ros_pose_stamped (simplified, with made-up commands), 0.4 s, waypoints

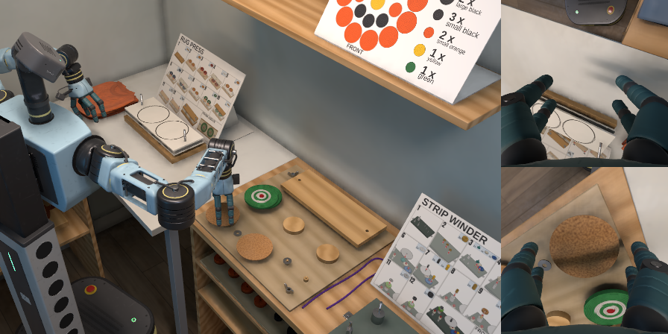R 330 -419 57, 0 0 -100, 71 71 0, 112, tips 19 -66 131, 19 66 131, -19 66 131, -19 -66 131. L 337 168 160, 3 -31 -95, 1 95 -31, 77, tips 19 47 131, 19 -47 131, -19 -47 131, -19 47 131. Base. Camera -672 -1244 1257, 63 46 -63, 59 -81 1
right_pose: {position: {x: 0.3303, y: -0.4187, z: 0.0567}, orientation: {x: 0.382, y: 0.924, z: -0.001, w: 0.000}}
right_gripper: {position: 0.1117}
right_thumb: {thumb_x: 0.0190, thumb_y: -0.0659, thumb_z: 0.1314}
right_index: {index_x: 0.0186, index_y: 0.0662, index_z: 0.1312}
right_middle: {middle_x: -0.0186, middle_y: 0.0660, middle_z: 0.1312}
right_ring: {ring_x: -0.0186, ring_y: -0.0663, ring_z: 0.1312}
left_pose: {position: {x: 0.3370, y: 0.1680, z: 0.1598}, orientation: {x: 0.000, y: 0.988, z: -0.156, w: 0.017}}
left_gripper: {position: 0.0774}
left_thumb: {thumb_x: 0.0185, thumb_y: 0.0465, thumb_z: 0.1313}
left_index: {index_x: 0.0186, index_y: -0.0471, index_z: 0.1311}
left_middle: {middle_x: -0.0186, middle_y: -0.0473, middle_z: 0.1311}
left_ring: {ring_x: -0.0186, ring_y: 0.0474, ring_z: 0.1311}
base: {forward: 0.0000, left: 0.0000, turn_left: 0.000}

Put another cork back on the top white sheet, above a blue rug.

right_pose: {position: {x: 0.3287, y: -0.4199, z: 0.0307}, orientation: {x: 0.382, y: 0.924, z: -0.001, w: 0.001}}
right_thumb: {thumb_x: 0.0189, thumb_y: -0.0652, thumb_z: 0.1314}
right_index: {index_x: 0.0186, index_y: 0.0658, index_z: 0.1307}
right_middle: {middle_x: -0.0186, middle_y: 0.0658, middle_z: 0.1309}
right_ring: {ring_x: -0.0186, ring_y: -0.0655, ring_z: 0.1309}
left_pose: {position: {x: 0.3367, y: 0.1681, z: 0.1603}, orientation: {x: 0.003, y: 0.987, z: -0.158, w: 0.016}}
left_gripper: {position: 0.0771}
left_thumb: {thumb_x: 0.0185, thumb_y: 0.0471, thumb_z: 0.1316}
left_index: {index_x: 0.0186, index_y: -0.0472, index_z: 0.1312}
left_middle: {middle_x: -0.0186, middle_y: -0.0474, middle_z: 0.1312}
left_ring: {ring_x: -0.0186, ring_y: 0.0468, ring_z: 0.1316}
base: {forward: 0.0007, left: 0.0002, turn_left: 0.000}
